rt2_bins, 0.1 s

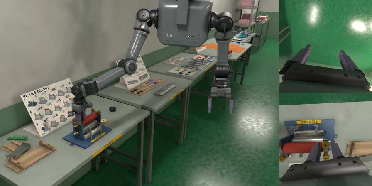R 469 -519 154, 0 -1 -100, 99 -12 0, 36. L 417 279 328, 34 8 -94, 2 100 9, 94. Base. Camera 1672 203 908, -89 -26 -38, -29 96 2

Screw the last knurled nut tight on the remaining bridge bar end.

0 128 128 128 128 128 168 155 128 128 128 128 128 128 0 128 128 128
